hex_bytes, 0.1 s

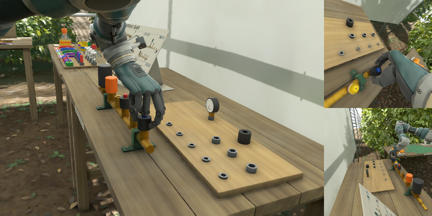R -32 267 648, -1 100 -1, 81 0 -58, 41, tips 15 19 124, 24 75 125, 7 75 126, -10 41 66, -22 39 60. Base. Camera 369, 1 34 94, 100 -4 0

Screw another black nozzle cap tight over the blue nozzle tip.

8037F680380380355A91D800800800800800800800800800800800800800800800800800800
